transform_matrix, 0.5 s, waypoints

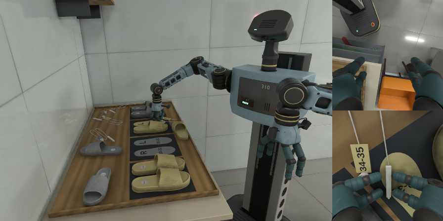R 230 -604 4, 0 0 -100, 87 50 0, 18, tips 19 -17 109, 19 17 109, -19 17 109, -19 -17 109. L 397 243 201, 0 0 -100, 34 94 0, 96, tips 19 56 131, 19 -56 131, -19 -57 131, -19 56 131. Base. Camera 999 477 599, -57 -74 -37, -78 62 -3
right matrix: -0.496 0.868 0.003 0.230 0.868 0.496 -0.001 -0.604 -0.002 0.002 -1.000 0.004; gripper: 0.018; thumb: 0.019 -0.017 0.109; index: 0.019 0.017 0.109; middle: -0.019 0.017 0.109; ring: -0.019 -0.017 0.109
left matrix: -0.939 0.344 0.001 0.397 0.344 0.939 0.000 0.243 -0.001 0.000 -1.000 0.201; gripper: 0.096; thumb: 0.019 0.056 0.131; index: 0.019 -0.056 0.131; middle: -0.019 -0.057 0.131; ring: -0.019 0.056 0.131
base: 0.000 0.000 0.000

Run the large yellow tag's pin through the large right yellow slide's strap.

right matrix: -0.496 0.868 0.003 0.230 0.868 0.496 -0.001 -0.604 -0.002 0.003 -1.000 0.005; gripper: 0.007; thumb: 0.019 -0.012 0.109; index: 0.019 0.012 0.109; middle: -0.019 0.012 0.109; ring: -0.019 -0.012 0.109
left matrix: -0.939 0.344 0.002 0.397 0.344 0.939 -0.001 0.243 -0.002 0.000 -1.000 0.201; thumb: 0.019 0.057 0.131
